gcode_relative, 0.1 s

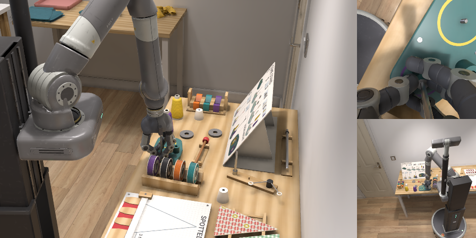R 338 251 40, 5 2 -100, 95 30 6, 10, tips 0 -9 173, 30 -6 171, 0 25 178, -30 -6 171. Base. Camera 417 -1146 1010, 0 86 -51, 100 1 1

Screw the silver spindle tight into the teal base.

G91 G1 X0.3 Y0.5 Z0.3 A0.0 B0.1 C-12.0 S0.0
